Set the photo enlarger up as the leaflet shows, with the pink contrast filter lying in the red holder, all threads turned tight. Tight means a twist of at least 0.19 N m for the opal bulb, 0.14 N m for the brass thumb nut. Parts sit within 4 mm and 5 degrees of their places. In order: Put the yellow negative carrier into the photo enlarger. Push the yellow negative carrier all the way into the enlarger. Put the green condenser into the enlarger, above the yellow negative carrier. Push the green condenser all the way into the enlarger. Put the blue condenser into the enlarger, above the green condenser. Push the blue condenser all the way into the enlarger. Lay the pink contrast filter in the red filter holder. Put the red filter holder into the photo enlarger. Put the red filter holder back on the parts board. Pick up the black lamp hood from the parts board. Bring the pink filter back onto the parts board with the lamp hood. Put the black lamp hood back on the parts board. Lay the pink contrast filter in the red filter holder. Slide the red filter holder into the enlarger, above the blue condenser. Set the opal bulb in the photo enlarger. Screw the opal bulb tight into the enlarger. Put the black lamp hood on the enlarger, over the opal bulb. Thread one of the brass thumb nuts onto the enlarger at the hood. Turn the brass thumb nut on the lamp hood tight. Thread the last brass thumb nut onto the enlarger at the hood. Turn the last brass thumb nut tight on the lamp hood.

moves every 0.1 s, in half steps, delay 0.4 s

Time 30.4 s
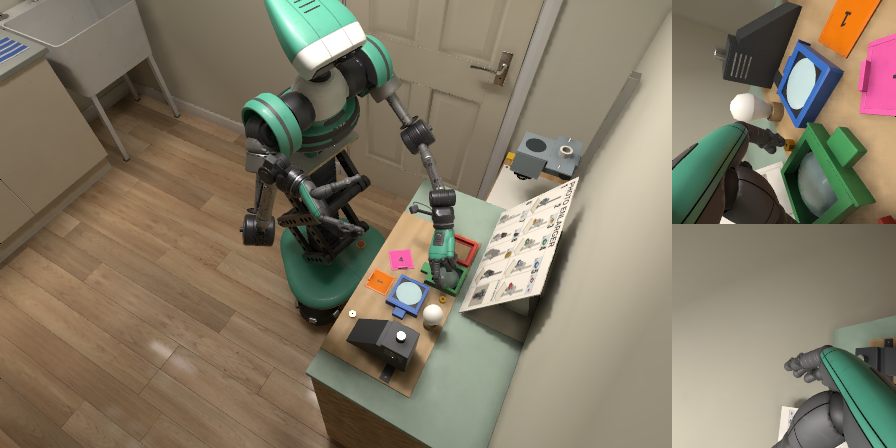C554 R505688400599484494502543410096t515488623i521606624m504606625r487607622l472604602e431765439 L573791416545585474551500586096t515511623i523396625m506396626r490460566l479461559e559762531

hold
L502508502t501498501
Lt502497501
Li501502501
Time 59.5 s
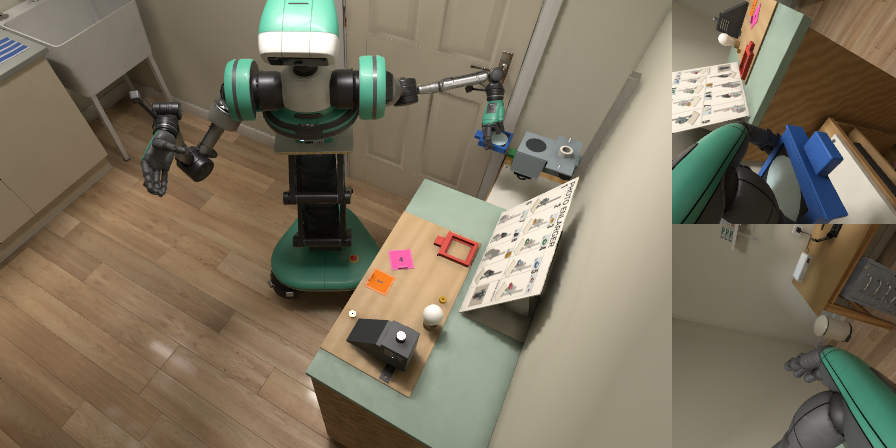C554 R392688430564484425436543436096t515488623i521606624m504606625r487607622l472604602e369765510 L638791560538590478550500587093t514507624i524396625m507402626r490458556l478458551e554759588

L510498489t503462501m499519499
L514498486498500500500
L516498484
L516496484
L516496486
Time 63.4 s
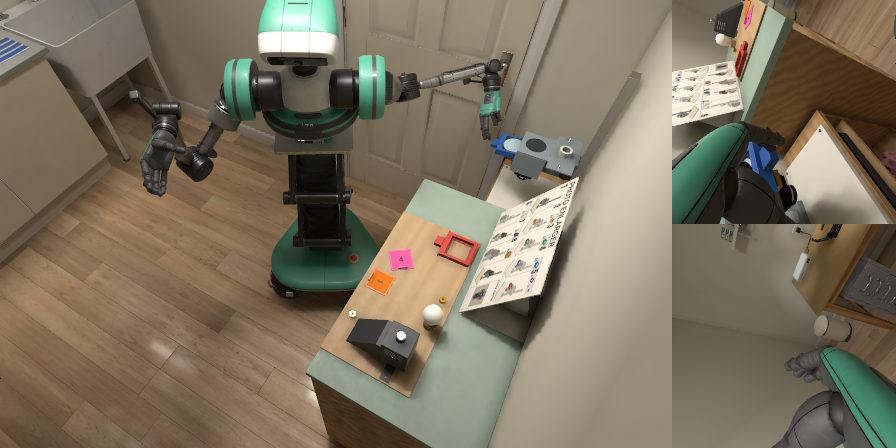C554 R392688430564484425436543436096t515488623i521606624m504606625r487607622l472604602e369765510 L640795574541589477550500587096t515512623i524394624m507393625r490460565l479461557e557756589

L542496476m498501501
L535496479
L526498486
L518498490
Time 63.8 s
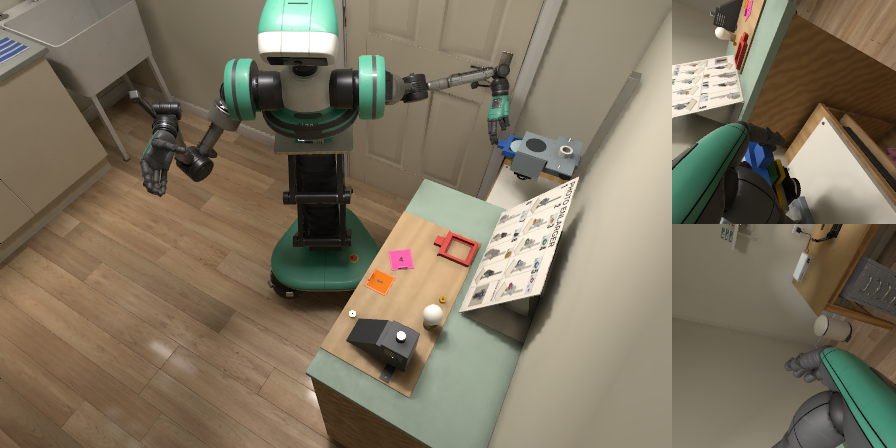C554 R392688430564484425436543436096t515488623i521606624m504606625r487607622l472604602e369765510 L649795569540589477550500587096t515512623i524394624m507393625r490460566l479461559e566753585

L504496499m499500499
L491494507
L469488518
L454484526
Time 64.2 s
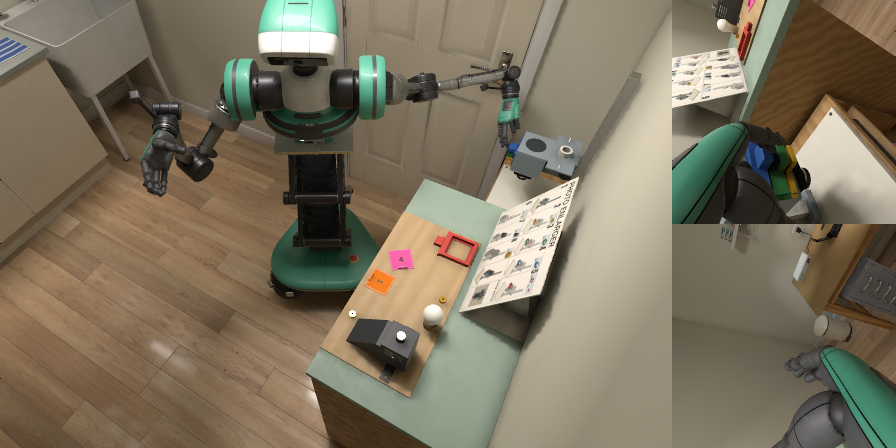C554 R392688430564484425436543436096t515488623i521606624m504606625r487607622l472604602e369765510 L655795565540589477550500587096t515512623i524394624m506394626r490460566l479461560e571750582

L454482526m501500500
L465486519
L480494509
L493500503
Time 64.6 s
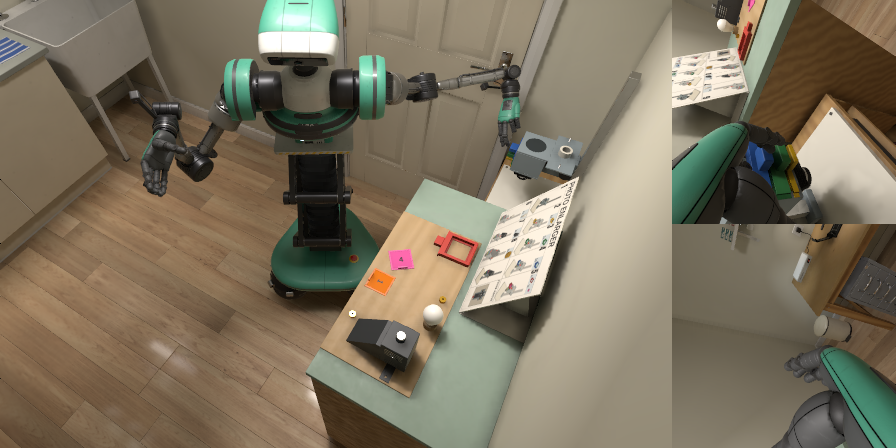C554 R392688430564484425436543436096t515488623i521606624m504606625r487607622l472604602e369765510 L653794567540589478550499587096t515512623i524394624m505394625r490460566l479461560e569751584

hold
hold
hold
Li499500500m500506501
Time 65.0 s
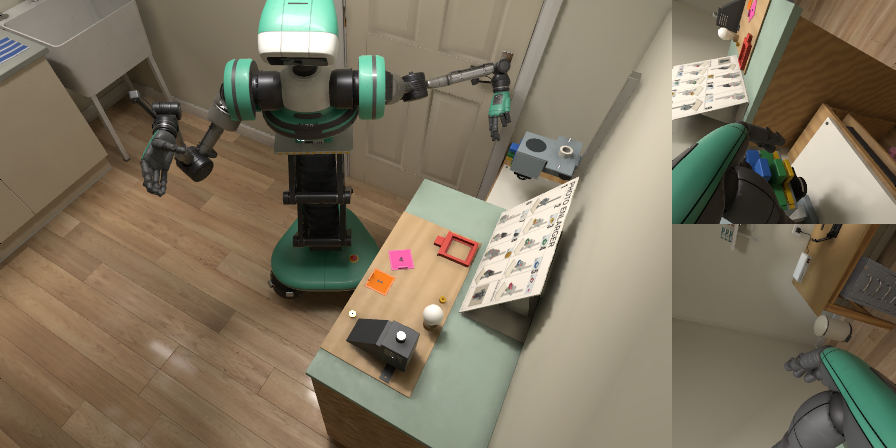C554 R392688430564484425436543436096t515488623i521606624m504606625r487607622l472604602e369765510 L646791571541589478550499587096t515512623i524394624m506394625r490460566l479461560e561753588

Li496500500m499533495
Li493500500m499556473
Li493500500m500553456
Lm501530459
Lm501509476
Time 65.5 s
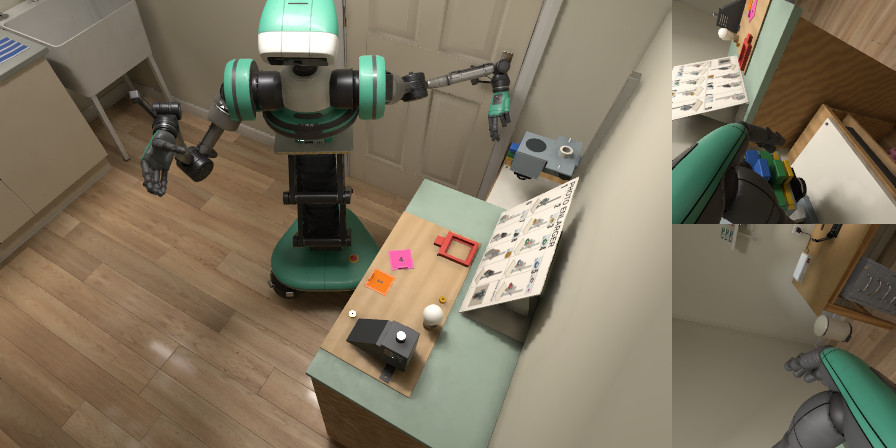C554 R392688430564484425436543436096t515488623i521606624m504606625r487607622l472604602e369765510 L646791571540589478550499587096t515512623i523394624m506397625r490460566l479461560e562753588

Li499500500m500502491
Lm500500494
L498498498500502500500t500498501i500503501
L493500491500506500500t500492501i500509501
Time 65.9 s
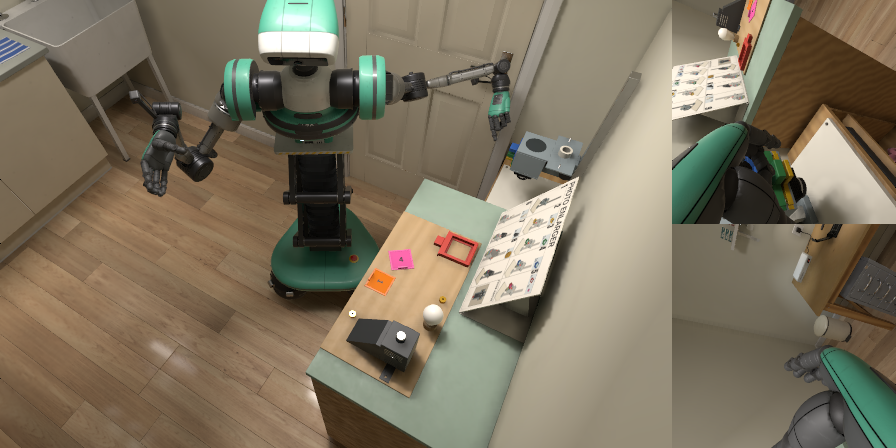C554 R392688430564484425436543436096t515488623i521606624m504606625r487607622l472604602e369765510 L646791571540589478550499587071t515512623i516395624m506456582r490460566l479461560e562753588

L485500478500512502500t500488501i500512501
L469502459502520502500t500486501i500512499
L458500441503530505500i500511491
L449502430505536505500t500495499i500513484
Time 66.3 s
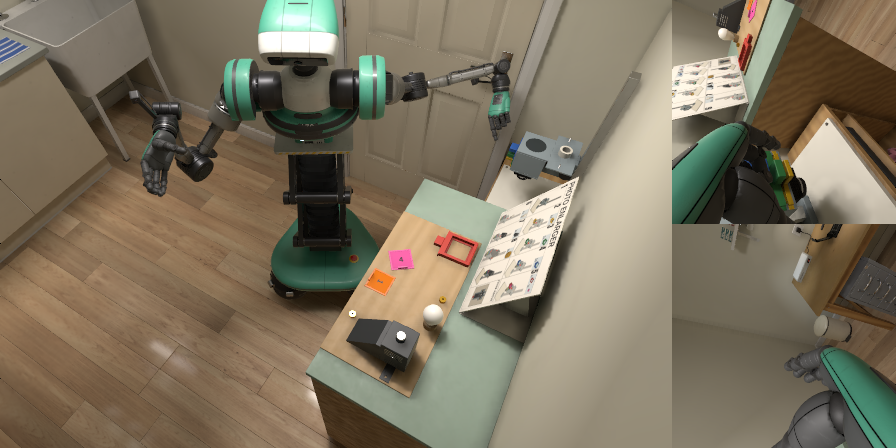C554 R392688430564484425436543436096t515488623i521606624m504606625r487607622l472604602e369765510 L646791571540589477550499586070t515511623i515397625m506456574r490460566l479461560e562753588

L448500426505538507500t500500497i501511484
L446502426505538507500t500496494i501510490e499494506
L446502424505540507500t500490487i501510497e503488508
L446502426505540505500t500489483i501510499
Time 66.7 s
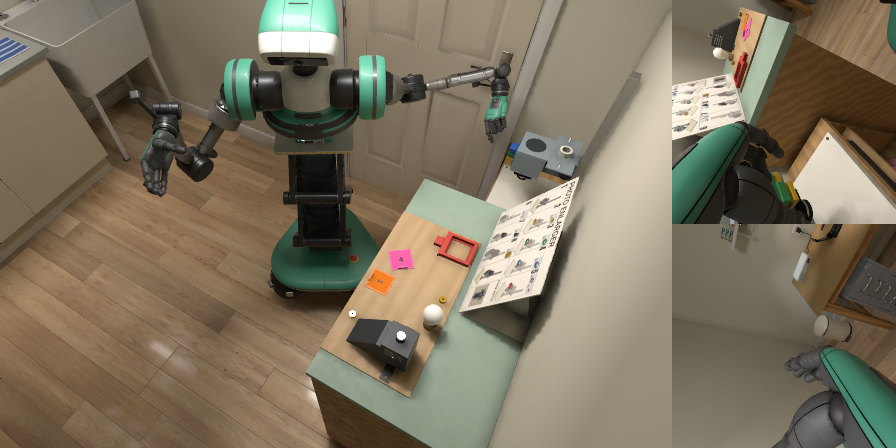C554 R392688430564484425436543436096t515488623i521606624m504606625r487607622l472604602e369765510 L639791561534590473564499577045t516496626i516414621m506456574r490460566l479461560e560756587

L446500424505540505500t500490487i501508500
L446500424505538505500t501491493i501505500e516486498
L446502424505538505500t501491498i500504500e522480499
L446502426505538505500t501489499i500503500e525486492
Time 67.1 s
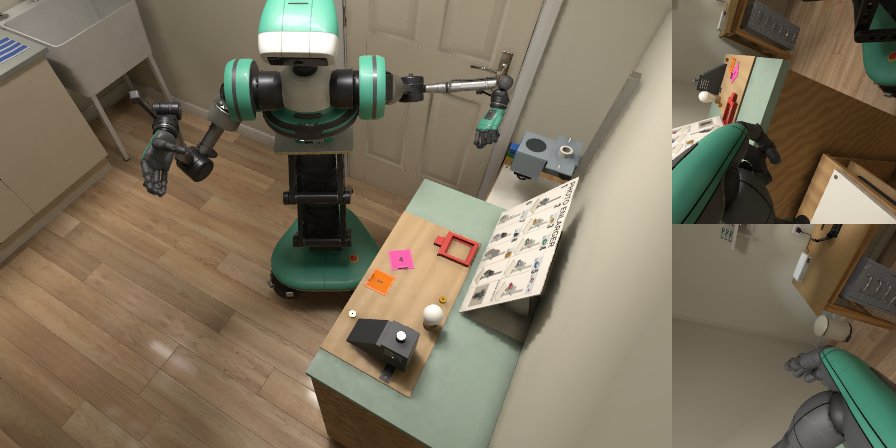C554 R392688430564484425436543436096t515488623i521606624m504606625r487607622l472604602e369765510 L629792548524592469580499560035t516491620i517426608m506456574r490460566l479461560e559755588

L446502424506538503500t501491500
L447502422506538503500t500499499i501506498r500500499l500500499
L447502422506540503500t500503500i500501500r499500500l501500500
L446500424508540501500t500499500
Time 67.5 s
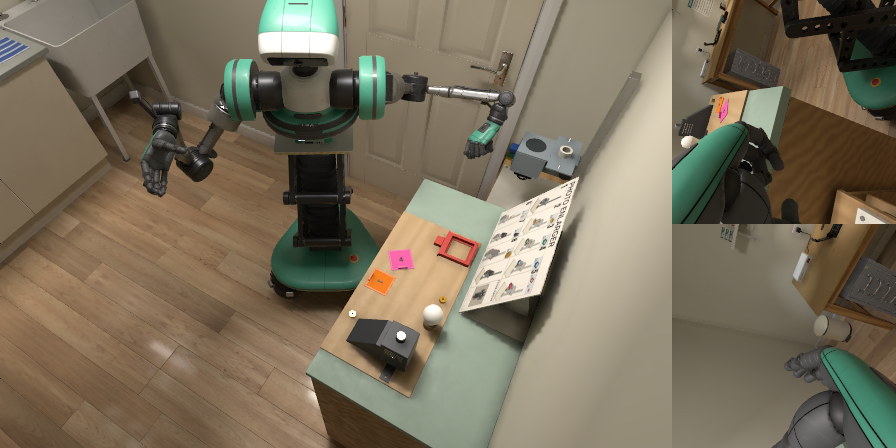C554 R392688430564484425436543436096t515488623i521606624m504606625r487607622l472604602e369765510 L616792530512594469595499532017t517477607i518435608m506456574r490460566l479461560e564753587

L444502423508538501500r500500501l500500501
L444502423506538501500e538504449
L446500424506538501500t501495497i501506497m500500499r500500499l500500499
L446500424506538499500t500499500i500499500m500500501r500501500l501500500
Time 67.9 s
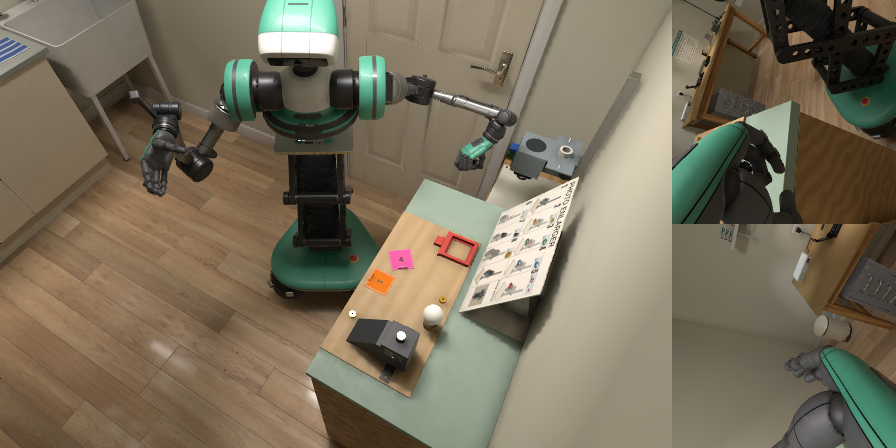C554 R392688430564484425436543436096t515488623i521606624m504606625r487607622l472604602e369765510 L606793516503596471600499508011t517473606i518438607m506456574r490460565l479461559e569753582

L444502423506538499500i500499500m500500501r499500500
L444502423507538497500r500500501
L444500423507538497500
L444500423504538499500
